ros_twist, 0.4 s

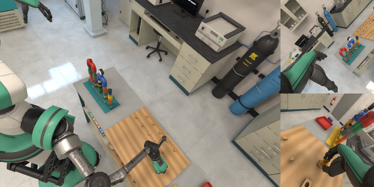R 83 -756 75, 0 -1 -100, -50 -87 1, 17, tips 15 29 124, 23 62 125, 6 61 125, -9 40 60, -21 40 54. L 480 132 565, 0 0 -100, -62 78 0, 96, tips 15 12 123, 21 -106 124, 4 -106 125, -13 -107 122, -28 -104 102. Base. Camera -155 -541 1111, 57 4 -82, 27 -95 15

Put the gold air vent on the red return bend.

right_twist: {linear: {x: 0.162, y: 0.069, z: 0.120}, angular: {x: 0.01, y: 0.00, z: 0.29}}
right_gripper: {position: 0.002}
right_thumb: {thumb_x: 0.000, thumb_y: 0.008, thumb_z: -0.002}
right_index: {index_x: 0.000, index_y: -0.003, index_z: -0.001}
right_middle: {middle_x: -0.002, middle_y: -0.003, middle_z: -0.002}
right_ring: {ring_x: -0.001, ring_y: 0.003, ring_z: -0.006}
right_little: {little_x: -0.001, little_y: 0.003, little_z: -0.006}
left_twist: {linear: {x: 0.000, y: 0.000, z: 0.000}, angular: {x: 0.00, y: 0.00, z: 0.00}}
left_gripper: {position: 0.096}
left_thumb: {thumb_x: 0.000, thumb_y: 0.000, thumb_z: 0.000}
left_index: {index_x: 0.000, index_y: 0.000, index_z: 0.000}
left_middle: {middle_x: 0.000, middle_y: 0.000, middle_z: 0.000}
left_ring: {ring_x: 0.000, ring_y: 0.000, ring_z: 0.000}
left_little: {little_x: 0.000, little_y: 0.000, little_z: 0.000}
cmd_vel: {linear: {x: 0.000, y: 0.000}, angular: {z: 0.000}}
